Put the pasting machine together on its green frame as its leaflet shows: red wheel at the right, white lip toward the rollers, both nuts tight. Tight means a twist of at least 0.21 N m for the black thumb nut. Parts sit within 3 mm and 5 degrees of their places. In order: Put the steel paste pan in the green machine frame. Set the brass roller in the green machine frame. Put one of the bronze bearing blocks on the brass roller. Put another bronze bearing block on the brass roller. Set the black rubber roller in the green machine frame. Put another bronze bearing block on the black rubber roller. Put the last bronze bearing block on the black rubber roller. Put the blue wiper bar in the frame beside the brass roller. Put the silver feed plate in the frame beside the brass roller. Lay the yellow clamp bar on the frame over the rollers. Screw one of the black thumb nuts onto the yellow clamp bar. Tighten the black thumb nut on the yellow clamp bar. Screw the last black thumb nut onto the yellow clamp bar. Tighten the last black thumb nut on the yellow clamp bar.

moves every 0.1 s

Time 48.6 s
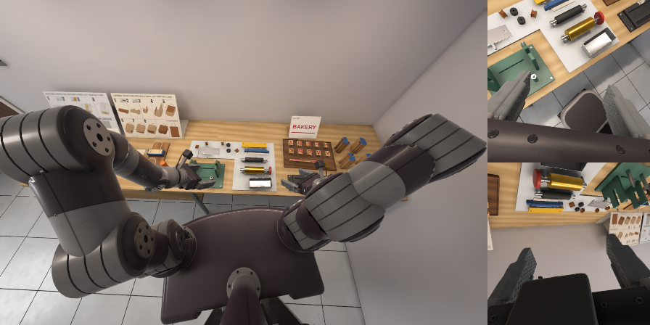C560 R555660328454565561416490447094e577554289 L462655327543579544572499430094e443543283

hold
B501501504
B505505515
R499499500 L499500500 B509511531
B513517546
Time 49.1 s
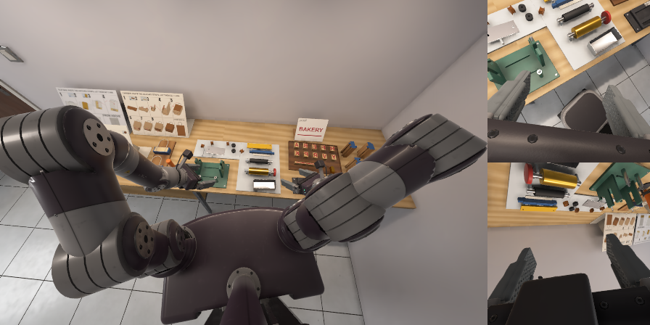C560 R554660328454564561416490447094e575554290 L462654327543579544572500430094e441543284

B517521557
B520524566
B521526572
B521527574
B520526572
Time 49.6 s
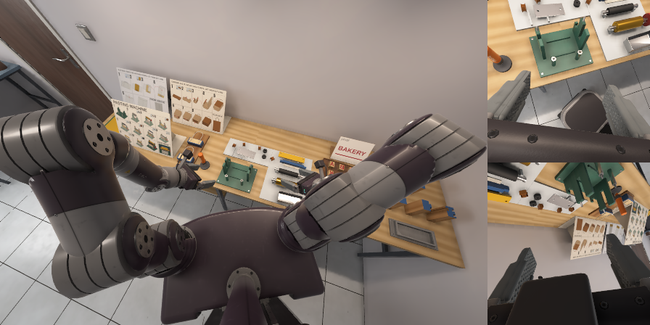C560 R555660327454565561416490447094e579554285 L462655327543579544572499430094e445543283

B518524566
B516520557
B513516545
B509511531
B505505515
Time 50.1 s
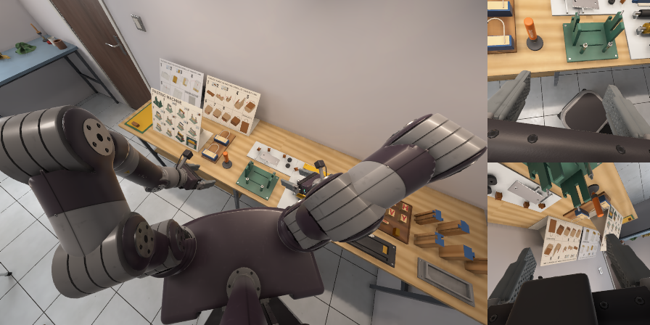C560 R555660327454565561416490447094e578554288 L463655326543579544572499430094e444543282

hold
hold
R502500499
hold
hold
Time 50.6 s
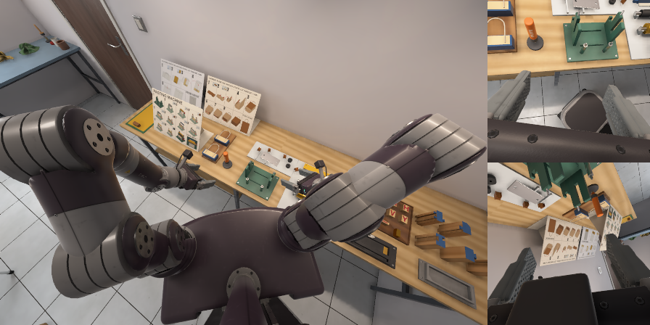C560 R555660328454565561416490447094e576554289 L462655327543579544572500430094e443543283

hold
R500499499500499499500
R505500495499495498500
R511501489498490496500
R519503483496485493500
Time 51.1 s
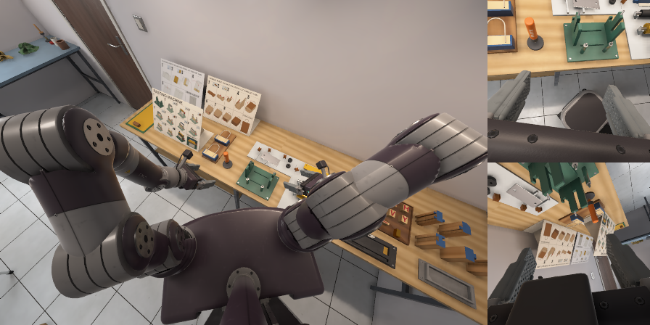C560 R558660325451568555421492439094e578553288 L462655327543579544572499430094e443543283

R529506476495481490500
R539509470493478487500e517493496 Le500500499
R548510465491478484500
R552510463491479482500
R550509466491482483500
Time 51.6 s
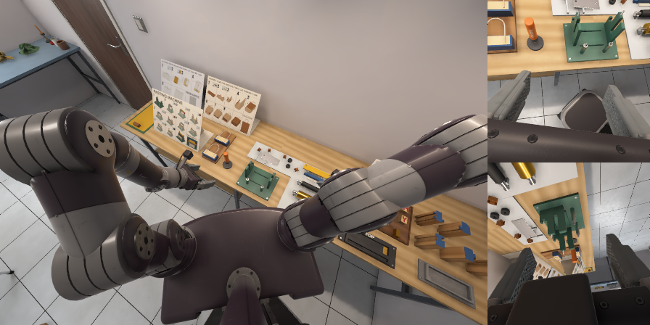C560 R580665308456586527447500415094e585551285 L462655327543579544572499430094e443544283

R541506473493487487500
R527503482495492491500
R512501491497496495500
hold
hold
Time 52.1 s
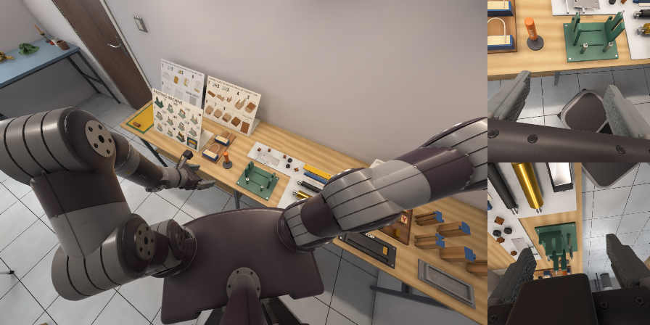C560 R590666302463591518456500410094e587550283 L462655327543579544572499430094e443544283

hold
hold
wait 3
L499501500
R499503500e500504500 L499504500e500504500
R499509500e500510500 L499509499e500510499
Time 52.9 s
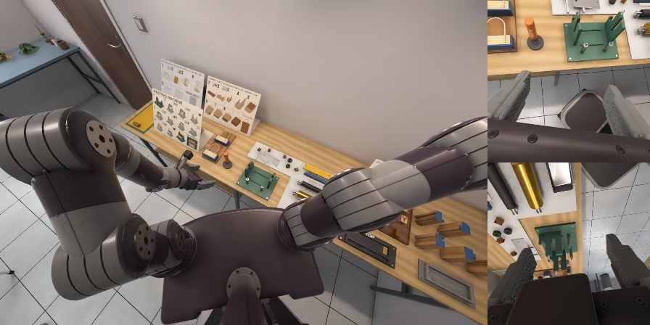C560 R590667302464591518456500410094e587550284 L462656327543579544572499430094e443544283

R499515500e499516500 L499515499e500516499
R499520499e500520500 L500520500e500520501
R499525499e503524501 L500525500e499525503
R499526500e503525501 L499526500e499526503
R499524500e501525501 L499525499e499525501
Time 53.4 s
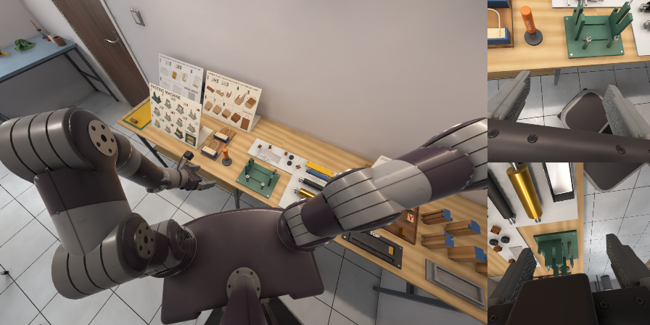C560 R590668302463591518456500410094e588551284 L462657327543579544572499430094e443545284

R499523500e500524500 L499524500e500524500
R499522499e500523500 L499523500e500523500
R499522500e500523500 L499522500e500522500
R500522500e500523500 L499522499e500522499
R500521500e499523500 L499522499e500522499
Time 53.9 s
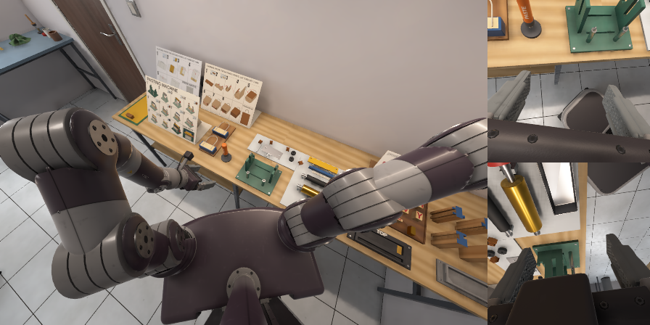C560 R590668302463591518456500410094e588551284 L462657327543579544572499430094e443545284

R499521499e499522500 L499521500e500522499
R499522499e500523500 L499522500e500523500
R499522500e500523500 L500522500e500523500
R499521500e500522500 L500522500e500523500
R499520500e500521500 L499521500e500521499
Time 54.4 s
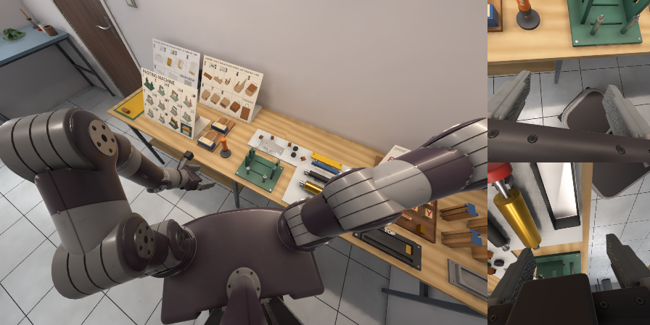C560 R590668302463591518456500410094e588551284 L462657327543579544572499430094e443545284

R500521500e500522500 L499521499e500521499
R500521500e499522500 L499521499e500521499
R499519499e498520499 L499519500e501520498
R499514499e496517499 L499515500e501517496
R499508500e497511499 L500509499e501510497
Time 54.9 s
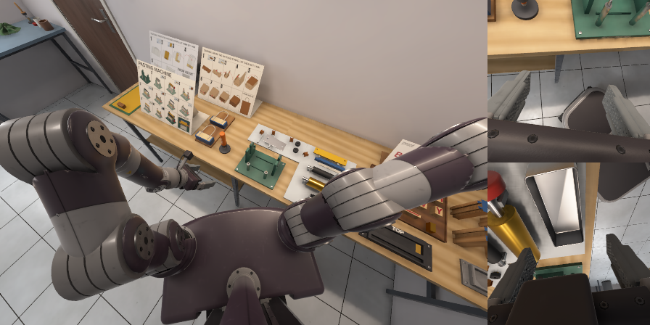C560 R590667302463591518456500410094e587550283 L462656327543579544572500430094e443544283

R500503500
hold
L499500500
hold
hold
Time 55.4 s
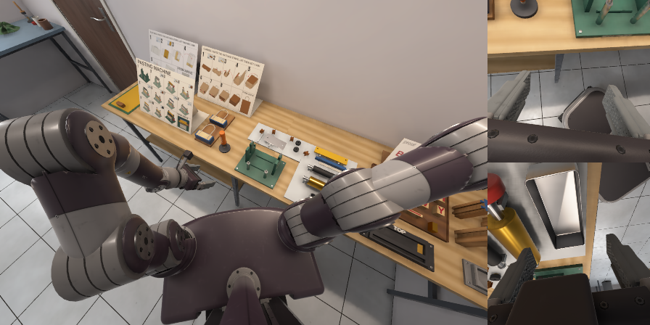C560 R590667302463591518456500410094e587550283 L462656327543579544572500430094e443544283

R496507502500500500482
R493515505
R491520506500501500500
R491522506
R491520505
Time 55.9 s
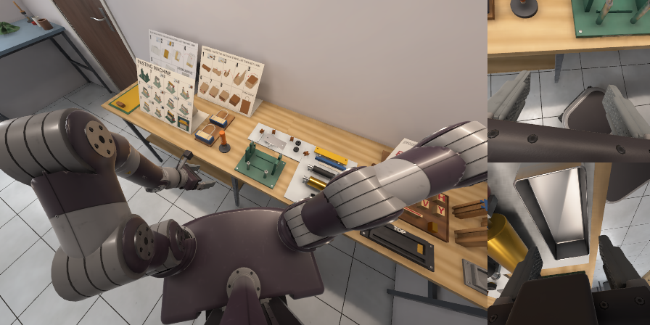C560 R587675304463591518456500410076e590556287 L462656327543579544572500430094e443544283

R492517503
R494513502
R495509501
R497505501
R499501500
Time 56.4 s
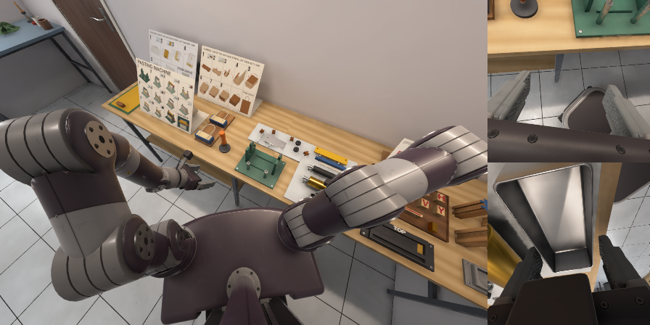C560 R585681306463591518455500410076e593561290 L462656327543579544572500430094e443544283

hold
hold
R499499500500500500460
R499500500500500500460
R500500499500500500460
R500500499500500500490
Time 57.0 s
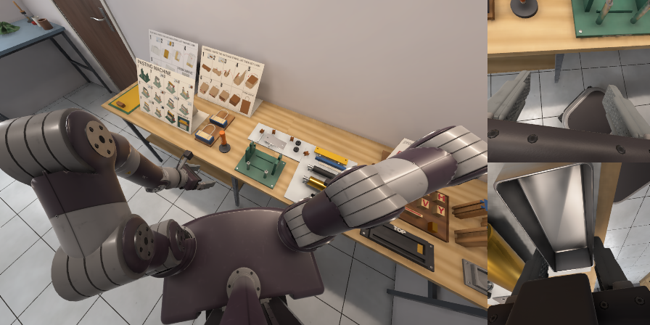C560 R585681306463591518455500410058e593561289 L462656327543579544572499430094e443544283

R500498500500500500490
R499490500500500500490
R498478501
R493466505
R487457510
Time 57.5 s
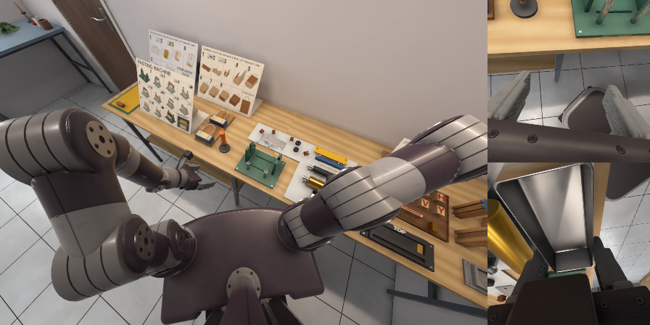C560 R583671307464591518455500411058e587554288 L462656327543579544572500430094e443544283

R480456516500501500500
R475459521
R470464525
R467468528
R464472530500501501500
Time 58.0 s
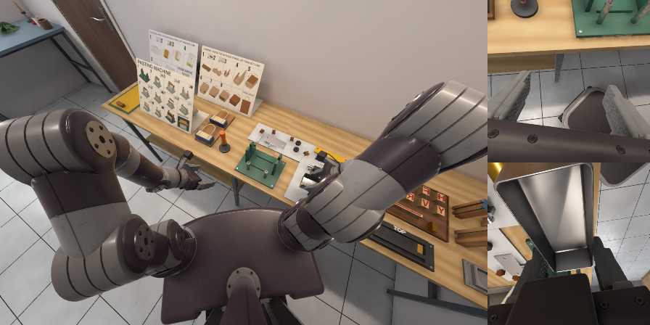C560 R571653318465592518454500411058e566539287 L462656327543579544572500430094e443544283

R463476531
R462479532501501501500
R461481533
R460484533501501502500
R460487534
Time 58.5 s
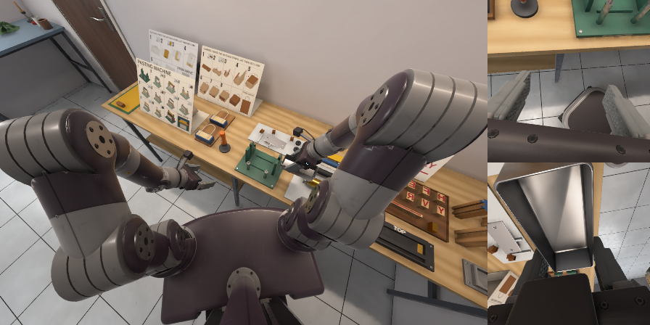C560 R549643336465592518453499412058e553535287 L462656327543579544572500430094e443544283

R460489535501501501500
R460491535
R459495534501501501500
R460498534501501501500
R462503532
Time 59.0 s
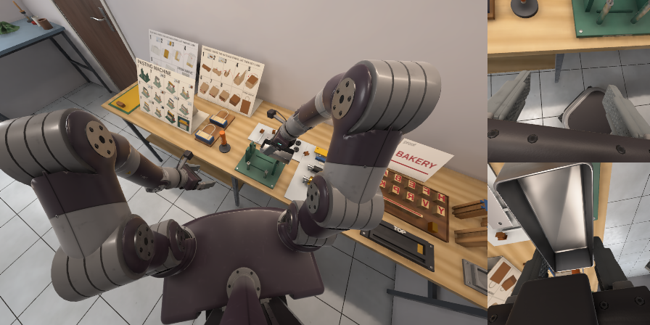C560 R530640353465592519452500413058e547536296 L463656327543579544572500430094e443544282

R466507529501501501500
R476512520
R486514511
R495509504
hold
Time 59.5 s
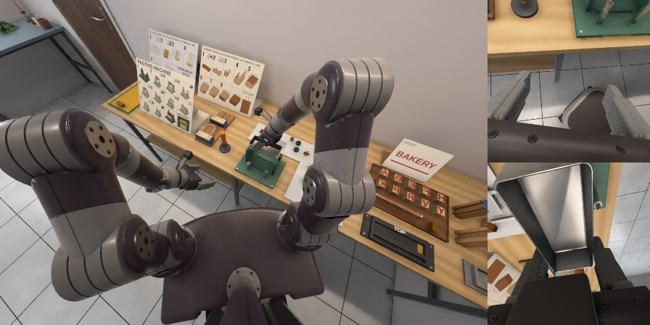C560 R519646362464591520451500413058e543541306 L463656327543579544572499430094e443544282

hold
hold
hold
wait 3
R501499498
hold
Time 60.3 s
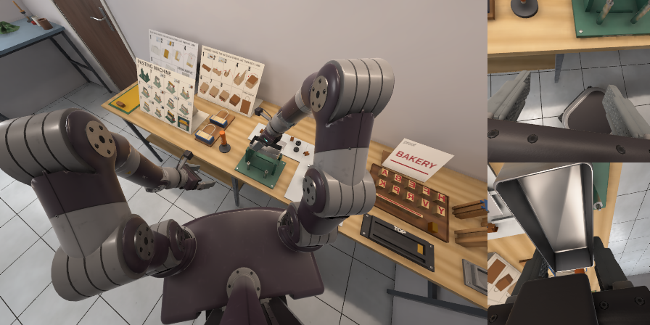C560 R519646362464591520451500413058e543541306 L463656327543579544572499430094e443544282

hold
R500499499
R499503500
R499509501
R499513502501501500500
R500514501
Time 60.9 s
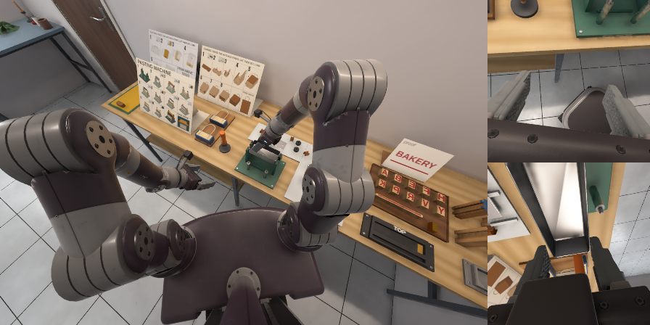C560 R519650362464591520450500413047e543543308 L463656327543579544572499430094e443544282

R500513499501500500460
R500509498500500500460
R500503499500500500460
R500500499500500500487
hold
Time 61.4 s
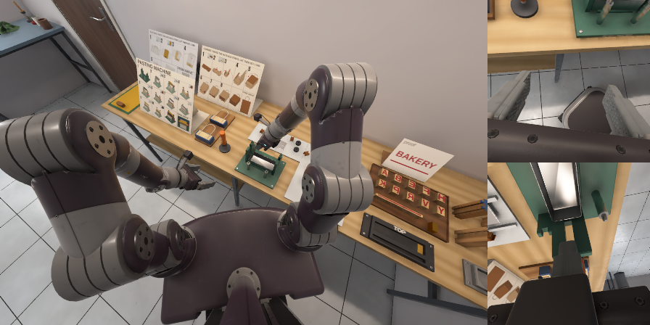C560 R519654363464591520450500413000e542545311 L463656327543579544572499430094e443544282

R500499499500500500540
R500499499500500500540
R500499499500500500540
R500499499500500500536
hold
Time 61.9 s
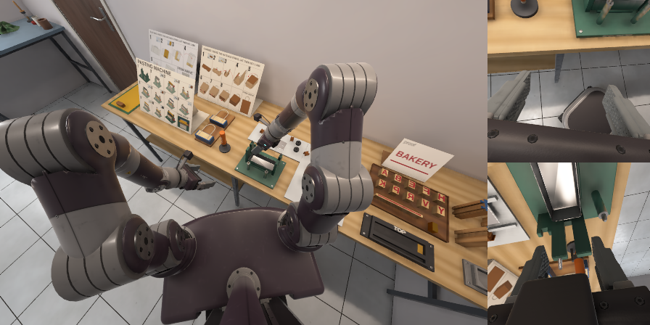C560 R518654363464591520450500413072e542545311 L463656327543579544572499430094e443544282

hold
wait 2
R500503499
R501511499
R501519499
R501524499
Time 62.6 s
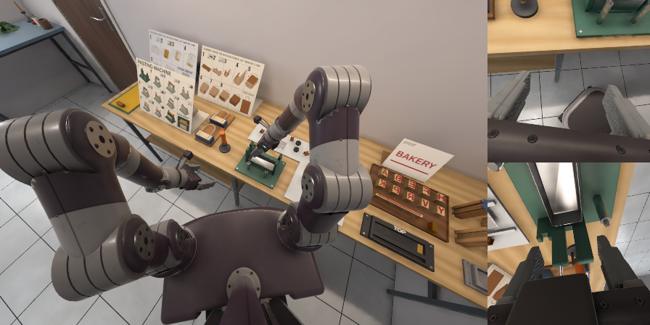C560 R519658363464591520450500413072e542548314 L463656327543579544572499430094e443544282

R501526499
R501526499
R501525499
R501523499
R501519499
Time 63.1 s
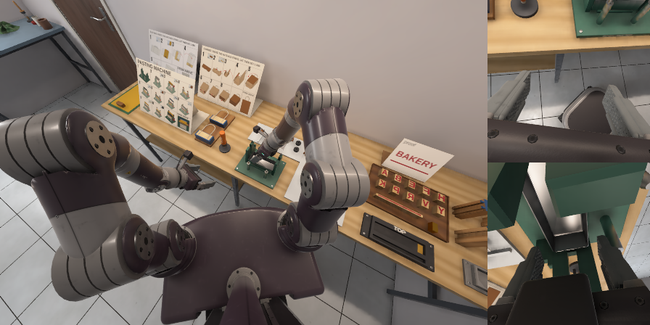C560 R519671363464591520451500413072e542558320 L463656327543579544572499430094e443544282

R500513499
R500509499
R500508499
R500507499
R500507498
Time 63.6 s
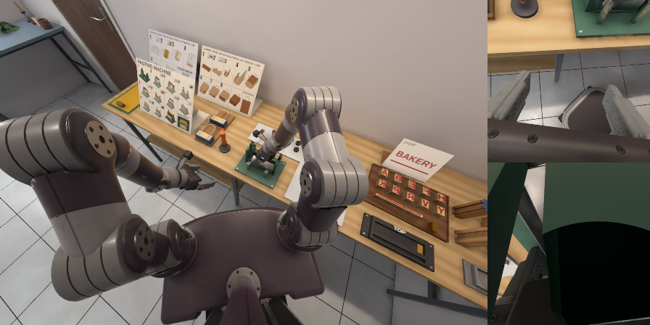C560 R519678363464591520451500413072e542563322 L463656327543579544572499430094e443544282

R500506499
hold
hold
hold
hold
R501499499500500500460
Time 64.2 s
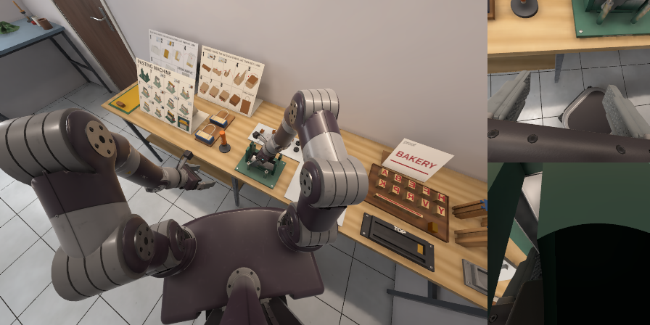C560 R519680362464591520450500413072e542564322 L463656327543579544572499430094e443544282

R501499499500500500460
R500499500500500500460
R500499500500500500490
R500499499500500500490
R500499499500500500490
R500498499
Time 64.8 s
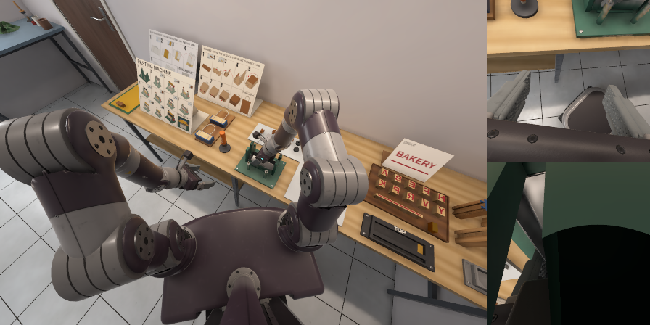C560 R519680363464591520450500413058e542564322 L463656327543579544572499430094e443544282

R500495499
R500492499
R499491499
R499492499
R500495499
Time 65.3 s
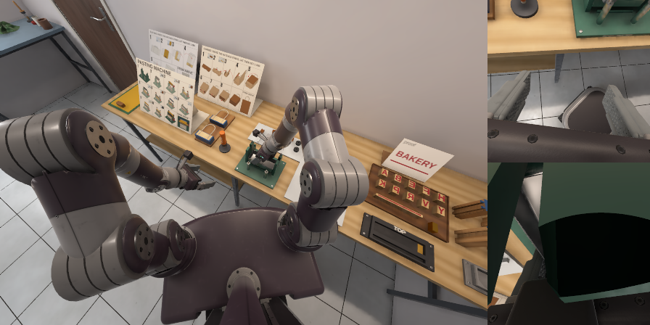C560 R519677363464591520450500413058e542562322 L463656327543579544572499430094e443544282

hold
hold
R500501499501500500500
R501503498
R501504498
R501504499
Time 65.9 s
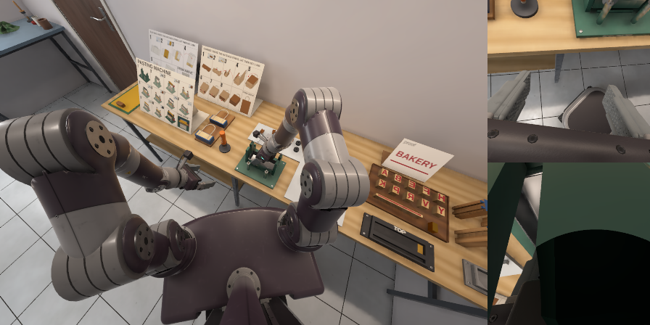C560 R519678362464591521451500413058e542563321 L463656327543579544572499430094e443544282

R500504499
R500504499
hold
hold
hold
R500500499501500500510
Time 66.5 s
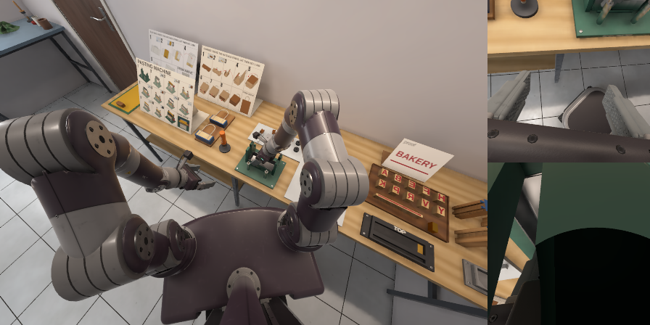C560 R519680362464591521450500413058e542565322 L463656327543579544572499430094e443544282

hold
hold
R500499500500500500500
R501497499
R504489496
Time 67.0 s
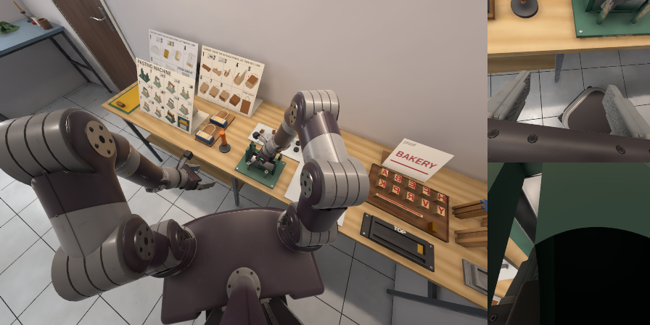C560 R519680362465591521451501413068e542565322 L463656327543579544572499430094e443544282

R508478494
R511464493500500499500
R514455491501500497500
R518451489501501496500
R522451486501501495500
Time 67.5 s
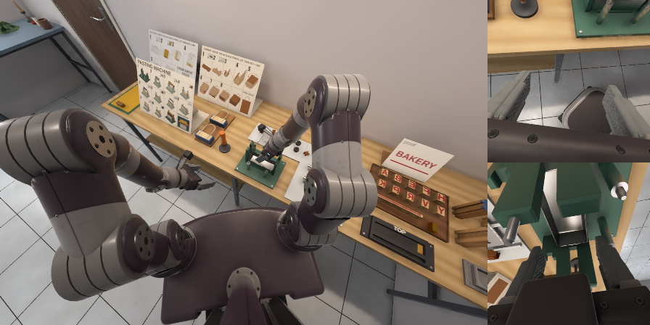C560 R525661359468592523450504414068e545548311 L463656327543579544572499430094e443544282

R528456482501500494500
R535463478502500493500
R541474475502501493500
R546484472502501493500
R548495471502501492500
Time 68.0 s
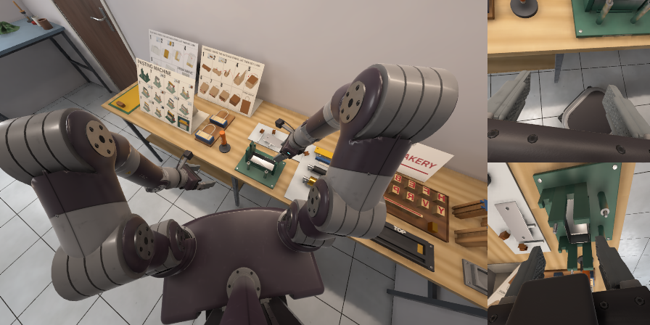C560 R544644348478593528450514415068e549535291 L463656327543579544572499430094e443544283

R549503470501501492500
R548510471501501492500
R548516472502501492500
R547521472502501492500e515508500
R545523473502502492500e519509505
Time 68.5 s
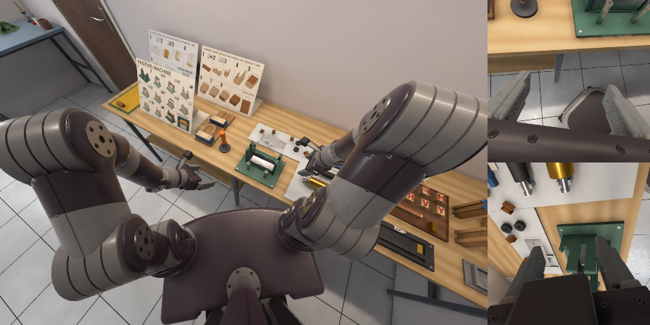C560 R567648335489594533450523416068e555537284 L462656327543579544572499430094e443544283

R543527474501502493500
R540528476501501493500e523519503 Le501500500
R530524482501501494500
R520519487500501496500e515515502 Le500500502
R510511493e509508502 Le500500502
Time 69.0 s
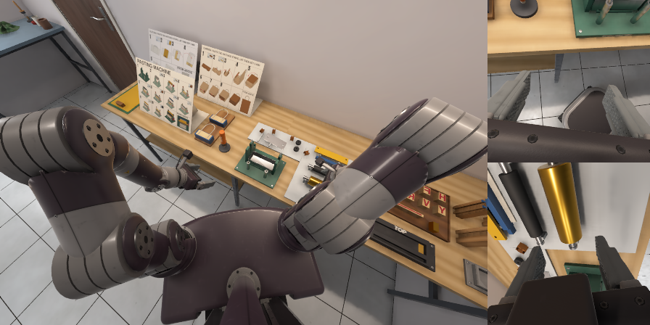C560 R586660324499593536451531418068e565544285 L462655327543579544572499430094e443543283

Re504503502
hold
R500499500500500499500
hold
hold
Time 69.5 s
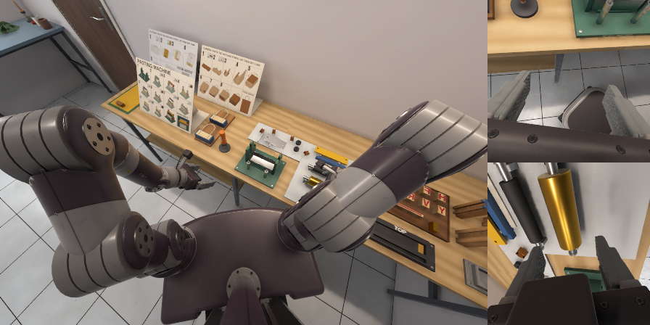C560 R588663323500594535452531418068e566545286 L462655327543579544572499430094e443543283

R507506499500500500495
R513514499e519511508
R514521501500499500500
R511524503
R505523506
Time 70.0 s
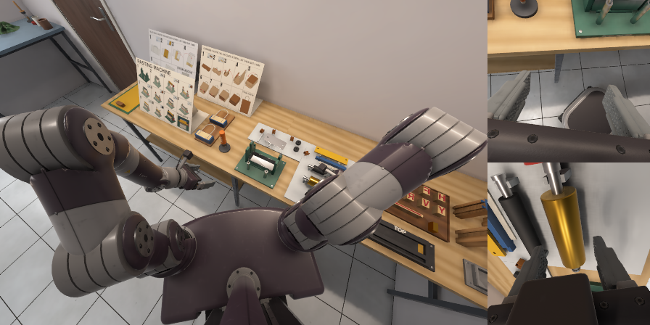C560 R593671323499594535453531417063e574552289 L462655327543579544572499430094e443543283

R501520507
R499515506
R500511504
R500506502
hold
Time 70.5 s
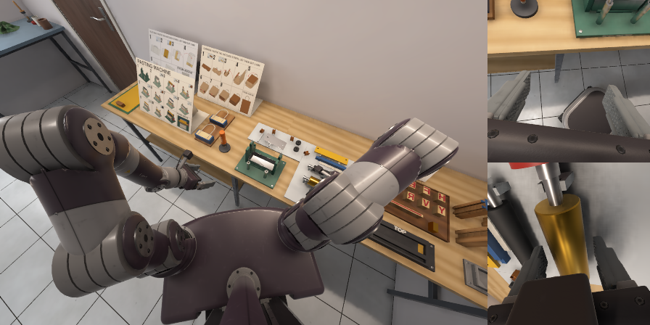C560 R594679326500594535452531418063e576560292 L462655327543579544572499430094e443543283

hold
hold
R499499499500500500460
R499499499500500500460
R500499500500500500460
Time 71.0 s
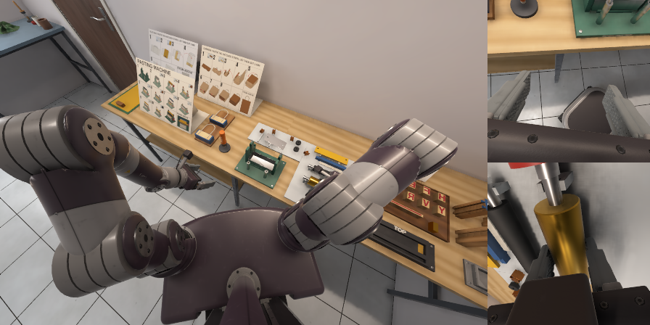C560 R594679326500594535453531418043e575559292 L462655327543579544572499430094e443543283

R500499500500500500490
R500498500500500500490
R500489500500500500490
R500478500
R498464500500500500500
R495453501499500501500
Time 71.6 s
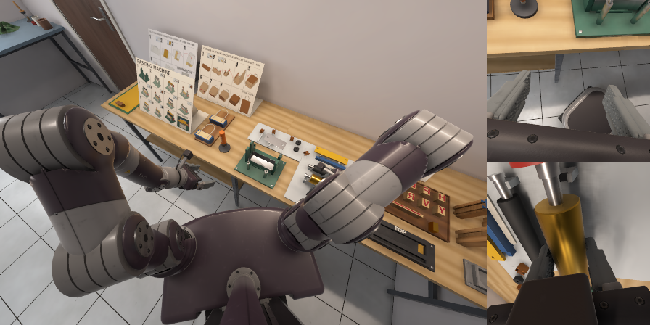C560 R593671326500594535452530418043e573552291 L462655327543579544572499430094e443543283

R487449506497499501500
R479453511496499502500
R470461515496500503500
R463468518496500503500
R457475520495499503500
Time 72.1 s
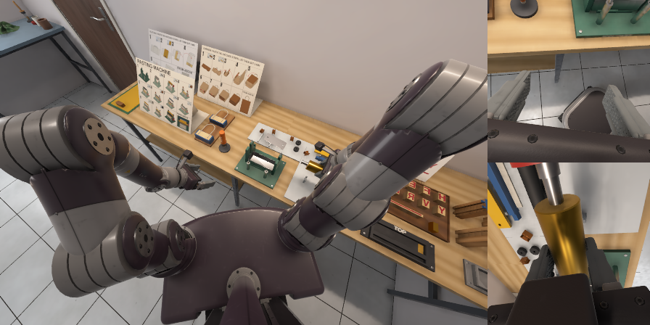C560 R581649332496596528451523416043e561534289 L462655327543579544572500430094e443543283

R455479521495499503500
R454484522495500504500
R453487523496500504500
R452490523496499503500
R452493522496499503500
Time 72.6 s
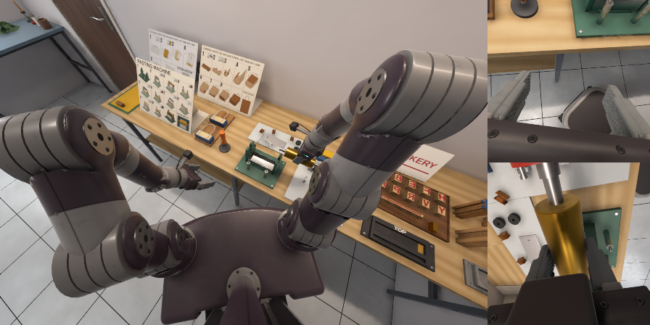C560 R557643343491598519451512414043e551532291 L462655327543579544572500430094e443543283

R452496522496500503500
R451499522496500504500
R452501522496500504500
R455503521496500503500
R464506517497500502500
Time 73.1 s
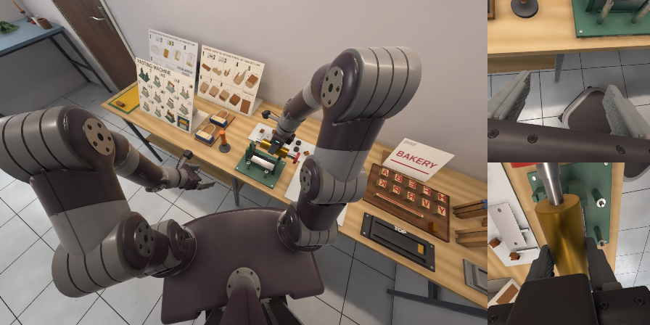C560 R533644355486599510450502413043e543536303 L462655327543579544572500430094e443543283

R474510511
R487514505
R496516501500500501500
R500510499
hold
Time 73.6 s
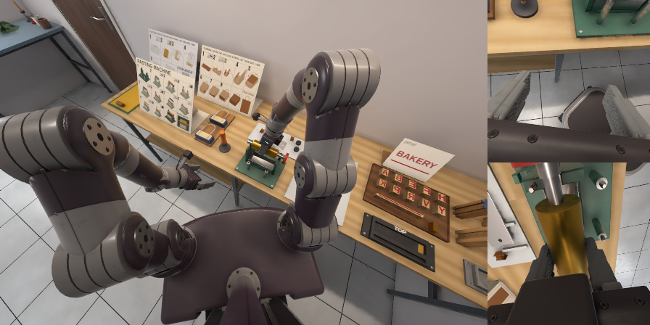C560 R526652358485598508450500413043e540540311 L463655326543579544572499430094e443543283

hold
hold
hold
R500504500
R499510501
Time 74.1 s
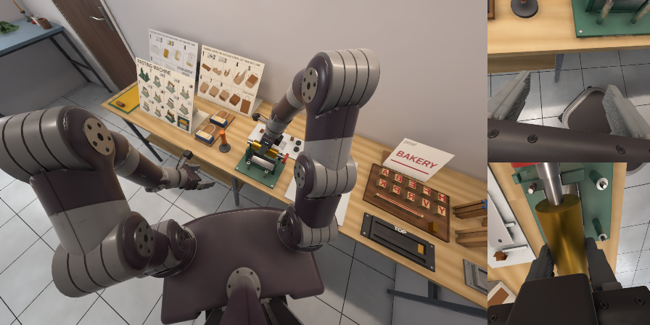C560 R526652358485598509450500413043e540541312 L463655327543579544572499430094e443543283

R499512500
R500511498
R501510498
R500510498
R500510499
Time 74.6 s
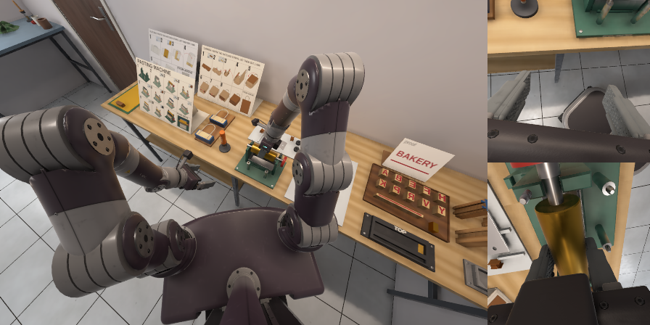C560 R525660359485598509451500413043e539544317 L463655327543579544572499430094e443543283

R500510499
R501511499
R501512499
R500512499
R500512499
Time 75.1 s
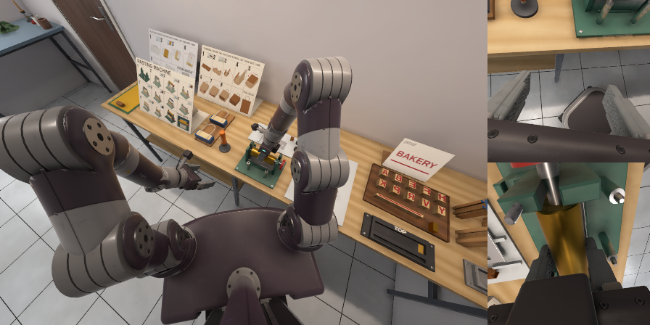C560 R525666359485598509450500413043e539549322 L463655327543579544572499430094e443543283

R501512498
R501512498
R501511498
R500509498
R501505498
